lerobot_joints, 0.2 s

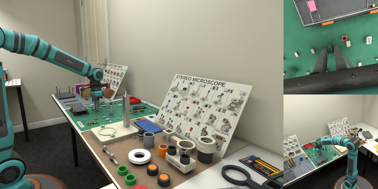R joints 28 -3 119 0 63 15, 531 -244 804, 0 0 -100, 68 73 0, 18. Base. Camera -507 -795 1182, 94 22 -24, 23 -97 0
{"j1.pos": 27.5, "j2.pos": -2.6, "j3.pos": 119.3, "j4.pos": 0.2, "j5.pos": 63.3, "j6.pos": 15.5, "grip.pos": 16, "forward.pos": 0.0, "left.pos": 0.0, "turn_left.pos": 0.0}

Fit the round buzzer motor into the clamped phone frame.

{"j1.pos": 27.6, "j2.pos": -2.5, "j3.pos": 119.5, "j4.pos": 0.2, "j5.pos": 63.0, "j6.pos": 15.5, "grip.pos": 16, "forward.pos": 0.0, "left.pos": -0.3, "turn_left.pos": 0.0}
